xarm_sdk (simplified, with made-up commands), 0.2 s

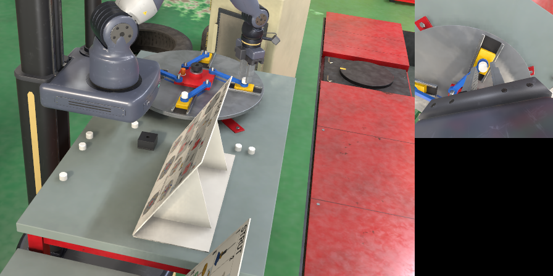R 426 294 101, -1 1 -100, 64 -77 -1, 30. Base. Camera 546 -1459 1011, -11 82 -56, 98 19 9
arm.set_servo_cartesian([426.3, 293.6, 100.7, -179.3, -0.1, 39.8])
arm.set_gripper_position(231)
base.move(0.0, 0.0, 0.0)

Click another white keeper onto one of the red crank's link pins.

arm.set_servo_cartesian([428.6, 280.8, 114.0, -179.3, 0.0, 39.0])
arm.set_gripper_position(256)
base.move(0.0, 0.1, 0.0)
